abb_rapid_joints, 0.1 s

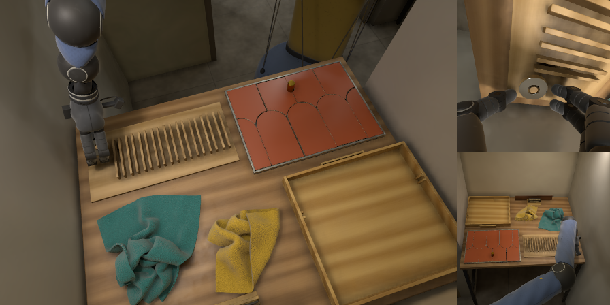R joints 105 22 -122 63 -62 5 78, 1084 -254 29, 34 -11 -93, 53 84 9, 62, tips 0 -43 170, 15 42 172, -15 42 171. Torso joints 527. Base. Camera 1184 265 711, -36 -25 -90, -52 85 -3
MoveAbsJ [104.7,21.5,-121.7,63.3,-61.8,5.1,77.6], vmax, fine, tool0;
g_MoveTo 62.2;
Set_thumb [0.0,-43.0,169.8];
Set_index [15.2,41.7,171.6];
Set_middle [-15.2,41.7,171.1];
Set_torso [527.2];
Set_base [0.0,0.0,0.0];

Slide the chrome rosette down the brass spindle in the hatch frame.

MoveAbsJ [104.7,21.6,-121.7,63.3,-61.8,5.2,77.5], vmax, fine, tool0;
g_MoveTo 61.2;
Set_thumb [0.0,-42.3,169.0];
Set_index [15.2,39.7,168.6];
Set_middle [-15.2,39.9,168.2];
